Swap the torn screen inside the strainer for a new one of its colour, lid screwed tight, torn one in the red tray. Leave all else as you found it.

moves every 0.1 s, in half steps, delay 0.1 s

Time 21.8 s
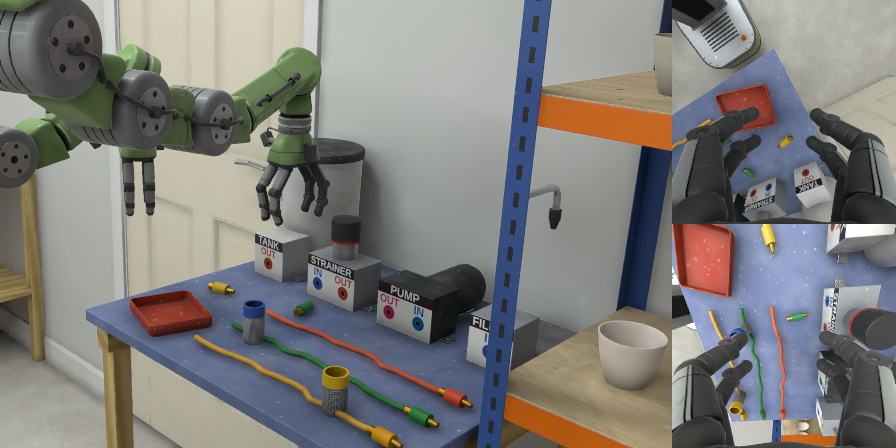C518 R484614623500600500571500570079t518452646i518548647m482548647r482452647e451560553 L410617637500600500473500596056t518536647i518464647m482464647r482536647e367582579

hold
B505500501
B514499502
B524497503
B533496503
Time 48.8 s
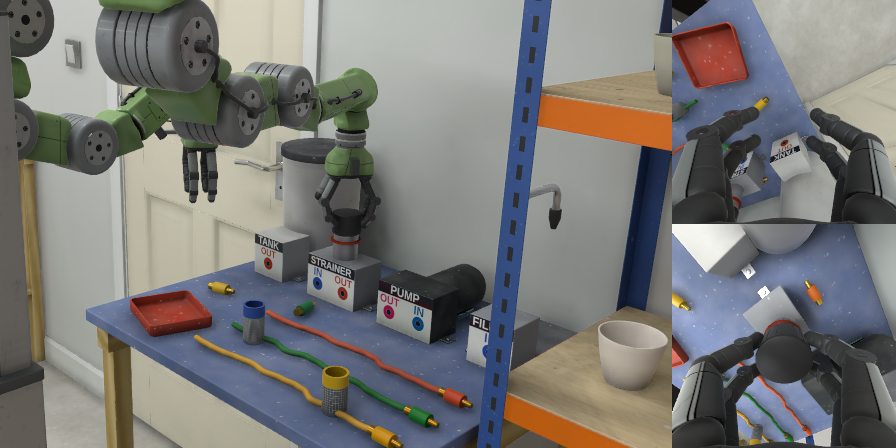C518 R510625651500600500597500524043t519471646i518530646m482529646r482472646e478553580 L435617663500600500470500595056t518536647i518464647m482464647r482536647e393582603

hold
hold
hold
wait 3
R498484494e500502500
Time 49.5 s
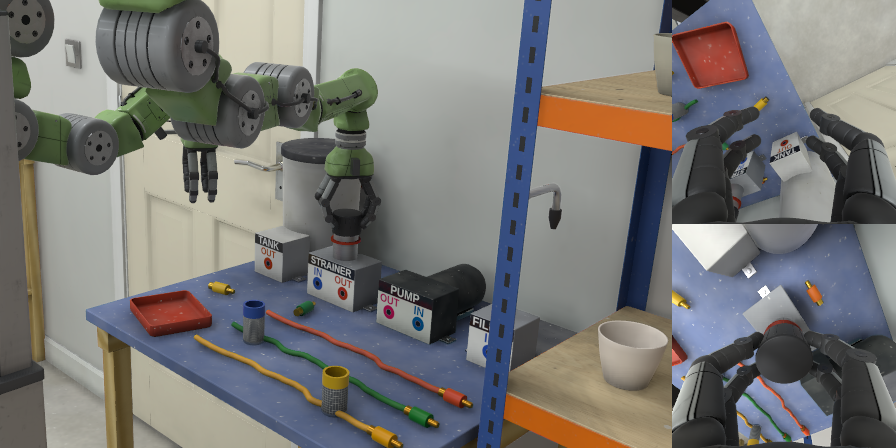C518 R510625650500600500597500524043t519471646i518530646m482529646r482472646e478553580 L435617663500600500470500595056t518536647i518464647m482464647r482536647e393582603

R496466493e498504494 L502500499
R496446483e498504488 L511500494
R493438464 L524498488
R488458432500508500500 L545496479
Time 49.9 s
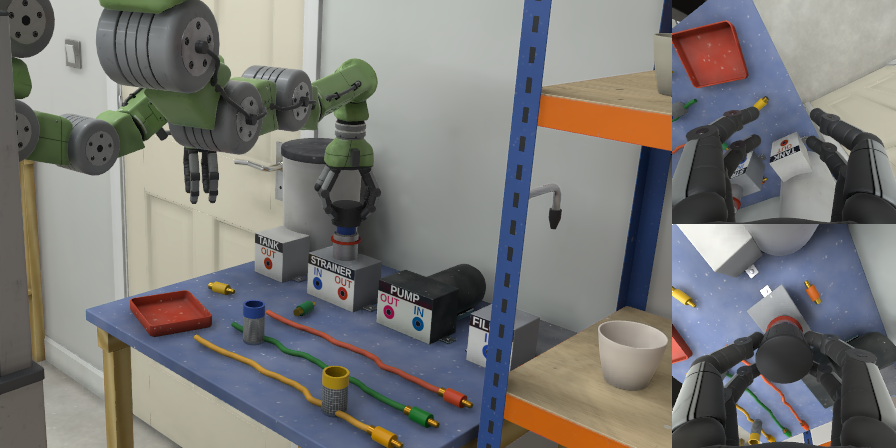C518 R509619649500600500597500524043t519471646i518530646m482529646r482472646e478555578 L436618663500600500470500595056t518536647i518464647m482464647r482536647e394582604

R483484402498516501500 L565498469
R485498385498526501500 L583498462
R492500381498534501500 L595498458
R504502382498540501500i501470490m501471489r501528490 L599498457
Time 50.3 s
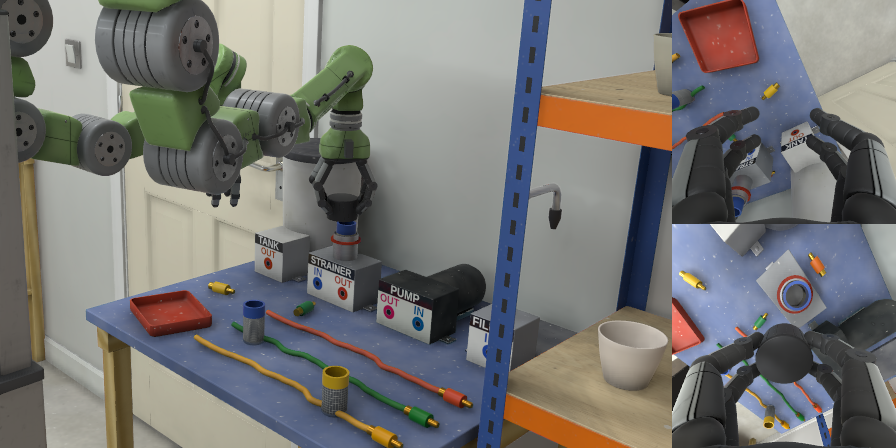C518 R507613632501600501599499513043t519471646i518530646m482529646r482472646e473563562 L449618658499600500470500595056t518536647i518464647m482464647r482536647e400582604

R512502383497542503500 L599498459
R519502385496540501500i501470490m501471489r501528490e483490420 L601498465
R525502386496540501500i501470490m501471490r501528490 L602498472
R526502387498540501500i501470490m501471490r501528490 L603498480
